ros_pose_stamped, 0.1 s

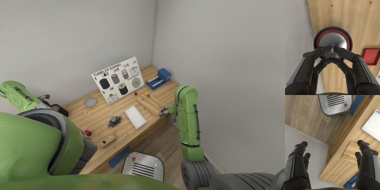R 400 -117 169, 0 0 -100, 18 98 0, 126, tips 18 -74 147, 18 74 147, -18 74 147, -18 -74 147. L 274 778 126, 2 6 -100, -69 -72 -5, 2, tips 18 9 146, 18 -10 146, -18 -6 146, -18 4 146. Base. Camera 104 19 765, 58 13 -80, 22 -98 0
right_pose: {position: {x: 0.3999, y: -0.1168, z: 0.1687}, orientation: {x: 0.090, y: 0.996, z: 0.000, w: 0.002}}
right_gripper: {position: 0.1261}
right_thumb: {thumb_x: 0.0184, thumb_y: -0.0738, thumb_z: 0.1467}
right_index: {index_x: 0.0184, index_y: 0.0737, index_z: 0.1467}
right_middle: {middle_x: -0.0184, middle_y: 0.0737, middle_z: 0.1467}
right_ring: {ring_x: -0.0184, ring_y: -0.0736, ring_z: 0.1467}
left_pose: {position: {x: 0.2742, y: 0.7781, z: 0.1258}, orientation: {x: -0.927, y: 0.373, z: 0.003, w: 0.029}}
left_gripper: {position: 0.0024}
left_thumb: {thumb_x: 0.0182, thumb_y: 0.0088, thumb_z: 0.1457}
left_index: {index_x: 0.0184, index_y: -0.0096, index_z: 0.1459}
left_middle: {middle_x: -0.0184, middle_y: -0.0060, middle_z: 0.1461}
left_ring: {ring_x: -0.0184, ring_y: 0.0044, ring_z: 0.1461}
base: {forward: 0.0000, left: 0.0000, turn_left: 0.000}

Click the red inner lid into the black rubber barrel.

right_pose: {position: {x: 0.3998, y: -0.1171, z: 0.1688}, orientation: {x: 0.090, y: 0.996, z: 0.000, w: 0.002}}
left_pose: {position: {x: 0.2744, y: 0.7780, z: 0.1178}, orientation: {x: -0.927, y: 0.374, z: 0.003, w: 0.029}}
left_gripper: {position: 0.0000}
left_thumb: {thumb_x: 0.0182, thumb_y: -0.0014, thumb_z: 0.1410}
left_index: {index_x: 0.0184, index_y: 0.0075, index_z: 0.1376}
left_middle: {middle_x: -0.0184, middle_y: 0.0129, middle_z: 0.1361}
left_ring: {ring_x: -0.0184, ring_y: -0.0142, ring_z: 0.1359}
base: {forward: 0.0000, left: -0.0002, turn_left: 0.000}
